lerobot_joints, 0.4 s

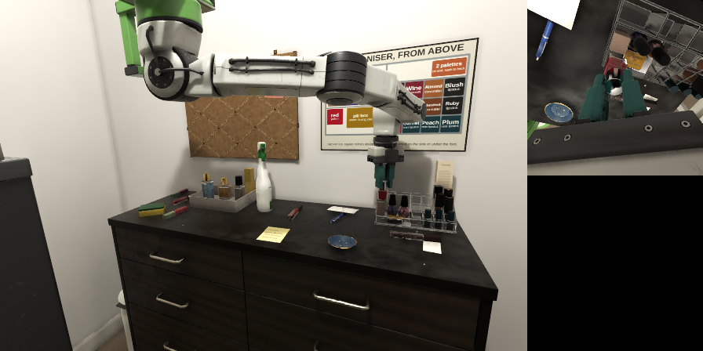R joints 80 86 -103 60 -87 77 -51, 737 -444 132, 0 0 -100, 51 -86 0, 22. Torso joints 564. Base. Camera -176 -464 361, 88 43 -22, 43 -90 -5
{"j1.pos": 80.3, "j2.pos": 86.2, "j3.pos": -103.5, "j4.pos": 60.0, "j5.pos": -86.7, "j6.pos": 76.7, "j7.pos": -50.7, "grip.pos": 24, "t1.pos": 563.7, "forward.pos": 0.0, "left.pos": 0.0, "turn_left.pos": 0.0}

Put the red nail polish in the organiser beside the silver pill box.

{"j1.pos": 79.8, "j2.pos": 84.7, "j3.pos": -104.2, "j4.pos": 58.8, "j5.pos": -87.3, "j6.pos": 75.4, "j7.pos": -51.1, "grip.pos": 0, "t1.pos": 563.7, "forward.pos": 0.0, "left.pos": 0.1, "turn_left.pos": 0.0}
